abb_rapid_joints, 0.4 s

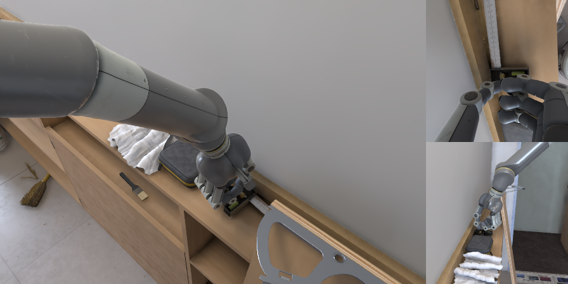R joints -71 41 22 98 -45 29 -151, 96 675 50, 4 38 -92, -14 -91 -38, 0, tips 0 0 176, 30 14 132, 0 15 132, -30 14 132. Torso joints 852. Camera 433 315 683, -54 45 -71, 64 77 0
MoveAbsJ [-70.6,40.6,22.4,98.4,-45.2,28.6,-151.1], vmax, fine, tool0;
g_MoveTo 0.0;
Set_thumb [0.0,0.1,176.5];
Set_index [30.3,14.2,132.3];
Set_middle [0.0,14.7,132.2];
Set_ring [-30.3,14.2,132.3];
Set_torso [851.8];

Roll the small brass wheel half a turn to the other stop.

MoveAbsJ [-67.5,41.7,23.5,99.1,-44.4,26.5,-152.5], vmax, fine, tool0;
Set_thumb [0.0,0.7,176.0];
Set_index [30.3,14.2,132.2];
Set_middle [0.0,14.9,132.4];
Set_ring [-30.3,14.2,132.2];
